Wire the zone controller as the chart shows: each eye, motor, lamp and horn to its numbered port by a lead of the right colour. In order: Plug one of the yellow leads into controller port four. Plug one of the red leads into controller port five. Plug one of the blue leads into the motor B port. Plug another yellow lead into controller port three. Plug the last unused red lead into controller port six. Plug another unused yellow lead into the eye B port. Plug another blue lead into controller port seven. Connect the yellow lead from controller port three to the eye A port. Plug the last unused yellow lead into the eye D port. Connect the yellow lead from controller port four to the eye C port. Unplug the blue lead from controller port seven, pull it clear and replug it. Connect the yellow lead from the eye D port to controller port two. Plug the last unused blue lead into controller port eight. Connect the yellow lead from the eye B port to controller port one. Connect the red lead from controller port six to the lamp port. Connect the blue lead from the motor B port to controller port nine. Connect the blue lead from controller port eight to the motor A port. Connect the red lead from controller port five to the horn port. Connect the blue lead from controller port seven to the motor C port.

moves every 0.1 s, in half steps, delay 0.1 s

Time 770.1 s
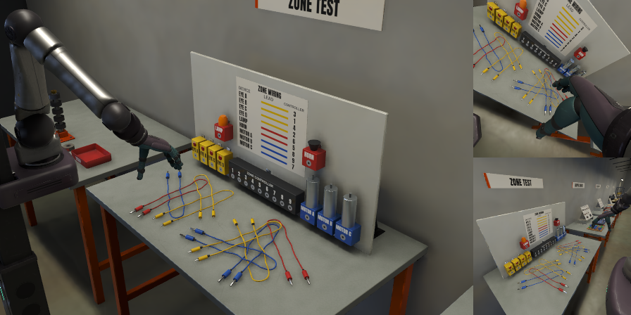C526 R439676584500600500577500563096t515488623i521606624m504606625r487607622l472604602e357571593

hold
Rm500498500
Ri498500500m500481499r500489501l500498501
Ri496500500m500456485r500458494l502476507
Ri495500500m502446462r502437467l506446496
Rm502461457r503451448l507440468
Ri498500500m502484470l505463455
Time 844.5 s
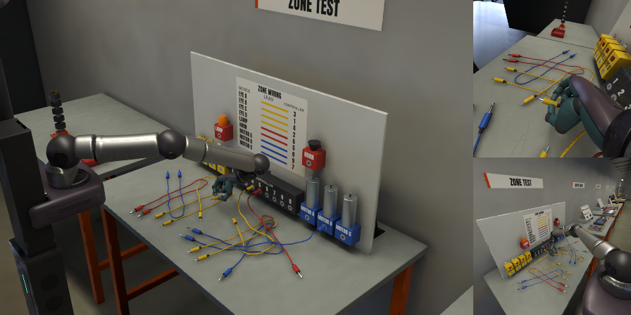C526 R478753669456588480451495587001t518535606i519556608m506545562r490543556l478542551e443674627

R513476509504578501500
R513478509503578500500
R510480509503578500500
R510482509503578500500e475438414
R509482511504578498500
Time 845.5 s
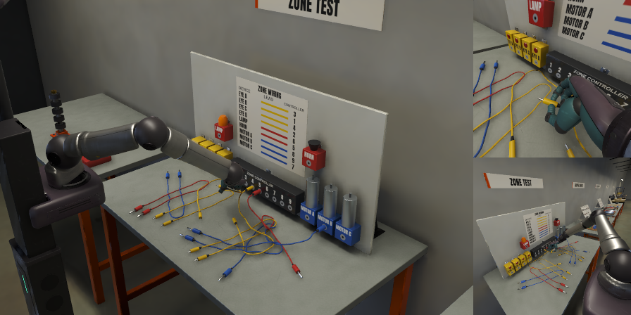C526 R484746676464587535557491582001t518535606i519556608m506545562r490543556l478542551e433650595

R508492515503578497500
R508496518503578497500
R508498518503578497500
R508502518500576497500
R510502519500576497500
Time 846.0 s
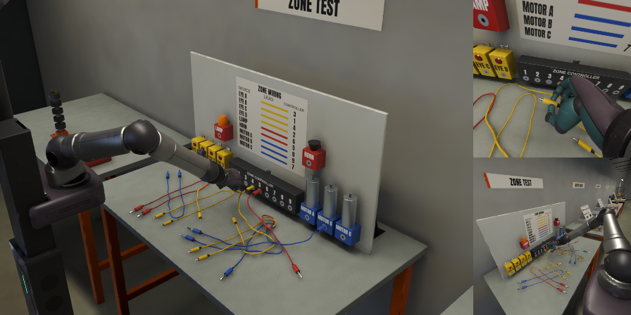C526 R488746681490586550591488539001t518535606i519556608m506545562r490543556l478542551e429653584

R510502519500578497500
R511504521501578496500
R510506522500578494500
R510508525500578494500e540582560
R510512525500578494500
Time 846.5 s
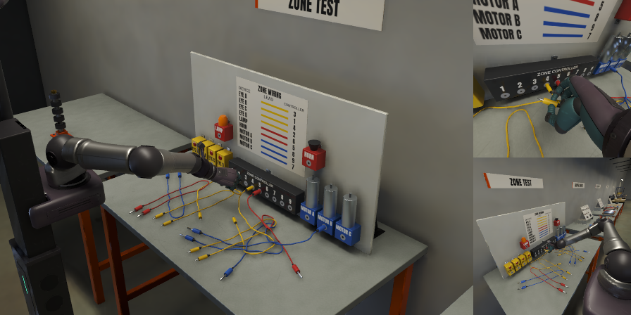C526 R491747685519586547598487485001t518535606i519556608m506545562r490543556l478542551e433671584

R511516526500578494500
R511518526498578496500
R513520528497578495500e536556631
R511526526496576496500
R513536525497564497500i505479484
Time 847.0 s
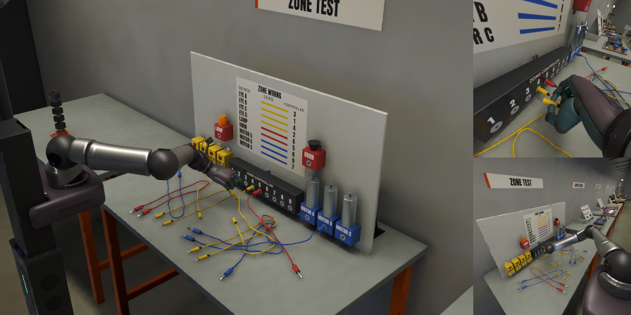C526 R495751689543585529575484436001t518535606i519556608m506545562r490543556l478542551e441683607

R513542522497546497500
R509532516499528499500
R505516507
hold
hold
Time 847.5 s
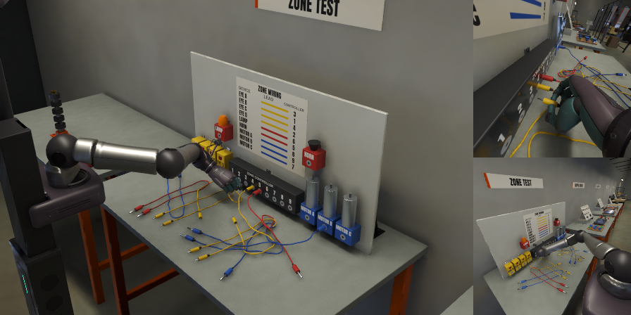C526 R497757692549585518559483421001t518535606i519556608m506545562r490543556l478542551e442689620

hold
R499500501
R500500506
R503500508
R503500511
R506500511
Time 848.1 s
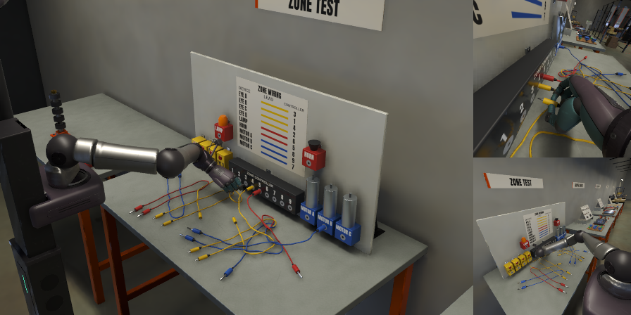C526 R498757693549585518559483421001t518535606i519556608m506545562r490543556l478542551e442689622

R505498510
R506498508
R507498507
R507498507
R506496505
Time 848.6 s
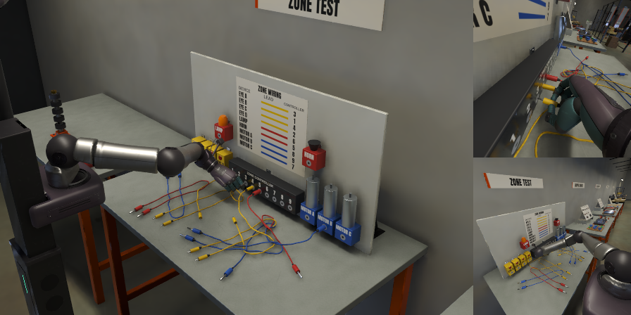C526 R499757695549585518559483421001t518535606i519556608m506545562r490543556l478542551e442690624

R504496504
hold
hold
hold
R504496504
R509496508
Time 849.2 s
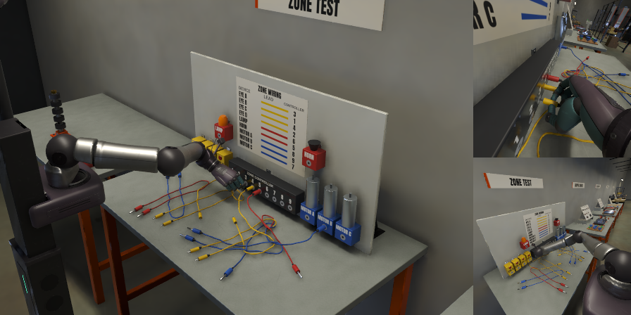C526 R500757695549585518559483421001t517535606i519556608m506545562r490543556l478542551e442689624

R513496512
R514496515
R514496515
R515496516
R514498515
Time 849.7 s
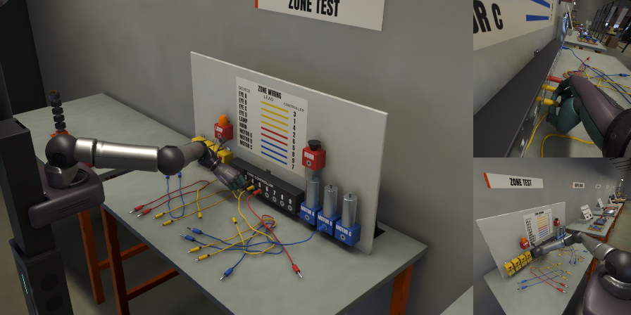C526 R502757697549585518559483421000t515535606i518556608m506545562r490543556l478542551e442689627

R509498511
hold
hold
R500498503e500506500
R494498498t504517490i504483489e499506489
R493498496t501506497i501494497
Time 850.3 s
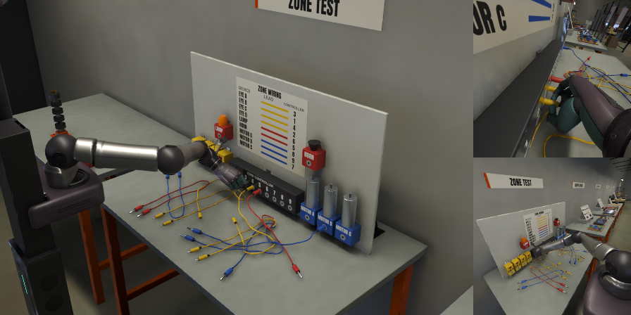C526 R502757697549585518559483421000t515535606i518556608m506545562r490543556l478542551e442690626

Rt500499500i500501500
Rt499497500i499503500
R496498499t499495500i499504500
Ri500502500
Rt500500499i500501500
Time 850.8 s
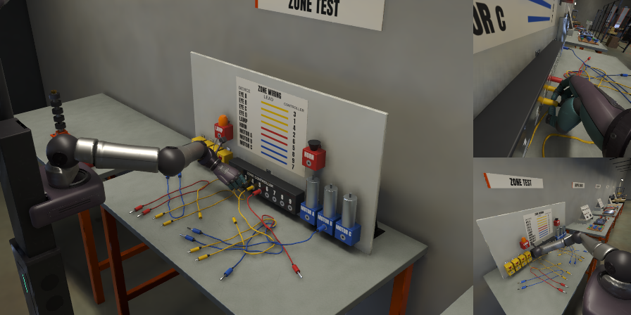C526 R502757697549585518560483421007t515531606i518561609m506545562r490543556l478542551e442690626

Rt500502500
hold
Rt501500500i500502499m500499504r500499502l501498502
Rt502500500m500498507r500498506l501498503
Rm500498507r500499505l500498506
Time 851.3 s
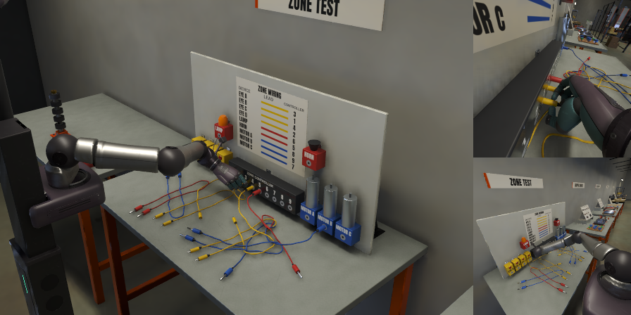C526 R502757697549585518559483421006t515532606i518562608m506544565r490542558l479540552e442690626

R494494498500498500500m500500506
R477480487500488500500m500500505r500500502l500500503
R456464477500476500500t500495501i499504500r500500502l501500502
R440460471501456501500m500500502r500500502
R432466471500440503500t500496500r500500502l501500502e490450382
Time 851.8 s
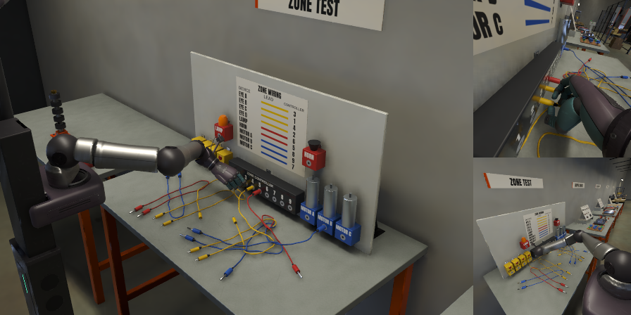C526 R497753695547585522566483427010t517529607i517565608m506543574r490541563l479539558e442686617

R430476473502428504500l500500501e480456369
R429482477502424504500r500499501
R429486480502422504500r500499501
R432488483502420504500
R435490483499420504500e455450401
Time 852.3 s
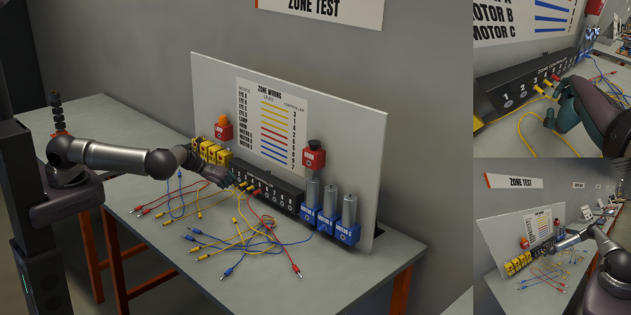C526 R483749691528586542594485468013t517527606i517567608m506543574r490540565l478539560e437675592

R438492485499420504500
R440492486499422504500
R441494488500422503500
R441494488499420504500
R441496488499420504500
